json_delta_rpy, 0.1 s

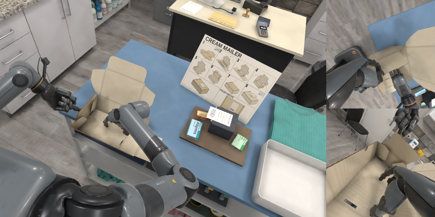R 533 -33 878, 7 0 -100, 12 99 1, 51, tips 15 1 124, 28 93 124, 6 44 74, -13 40 65. L 484 102 1042, 19 -96 -22, 4 -22 97, 0, tips 35 -77 95, 29 -110 121, 6 -40 64, -13 -38 59. Base. Camera 15 -315 1767, 62 10 -78, 31 -94 12

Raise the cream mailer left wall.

{"right": {"grip": 0.51}, "left": {"position": {"x": -0.1, "y": -8.0, "z": -4.5}, "rotation": {"roll": 0.2, "pitch": 0.0, "yaw": -0.7}}}
